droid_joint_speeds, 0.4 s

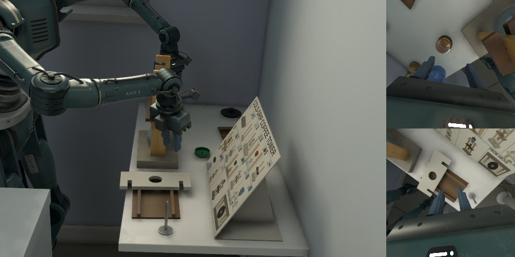R joints 71 40 -76 81 85 -77 -19, 546 -187 216, 6 26 -96, 84 -54 -9, 30. L joints 97 59 -122 97 87 -64 -4, 458 349 173, 3 4 -100, -68 -73 -5, 74. Torso joints 489. Base. Camera 709 -1516 890, -7 90 -42, 99 11 6

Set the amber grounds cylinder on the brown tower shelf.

[-0.21, 0.27, -0.12, -0.10, -0.23, 0.44, 0.32, 0.73, -0.38, -0.27, 0.07, -0.69, 0.31, 0.22, -0.89, 0.33, -0.002, 0.000, 0.000, 0.000]
